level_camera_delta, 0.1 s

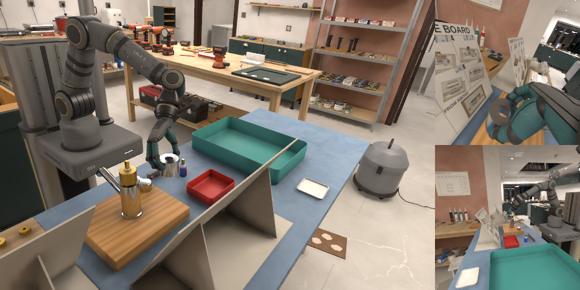R -102 376 594, 34 90 -29, -64 -1 -77, 41, tips 13 12 105, 20 66 105, 6 66 105. Base. Camera 560, 3 47 88, 100 -6 0

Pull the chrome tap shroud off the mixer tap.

R501565500501498500485t503535488i498481496m499480493 B500500500
